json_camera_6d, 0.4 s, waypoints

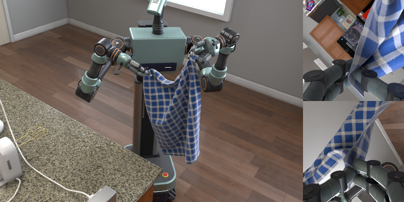R -29 -133 1476, 86 52 0, -10 16 98, 0, tips 0 -6 146, 12 8 147, -12 6 147. L 175 -191 1330, -78 45 -44, 51 86 -2, 0, tips 0 7 145, 12 -1 147, -12 -3 147. Camera 2061, 6 -82 -56
{"right": {"position": [-0.029, -0.133, 1.476], "rotation": [-0.507, 0.840, -0.193, -0.104, 0.163, 0.981], "gripper": 0.000, "thumb": [0.000, -0.006, 0.146], "index": [0.012, 0.008, 0.147], "middle": [-0.012, 0.006, 0.147]}, "left": {"position": [0.175, -0.191, 1.330], "rotation": [-0.370, 0.241, 0.897, 0.506, 0.862, -0.023], "gripper": 0.000, "thumb": [0.000, 0.007, 0.145], "index": [0.012, -0.001, 0.147], "middle": [-0.012, -0.003, 0.147]}}

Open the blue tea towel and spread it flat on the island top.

{"right": {"position": [-0.019, -0.082, 1.503], "rotation": [-0.507, 0.838, -0.201, -0.107, 0.170, 0.980], "gripper": 0.000, "thumb": [0.000, 0.006, 0.140], "index": [0.012, -0.002, 0.143], "middle": [-0.012, -0.005, 0.142]}, "left": {"position": [0.136, -0.241, 1.306], "rotation": [-0.014, 0.561, 0.828, 0.612, 0.660, -0.436], "gripper": 0.000, "thumb": [0.000, -0.005, 0.140], "index": [0.012, 0.009, 0.142], "middle": [-0.012, 0.008, 0.142]}}
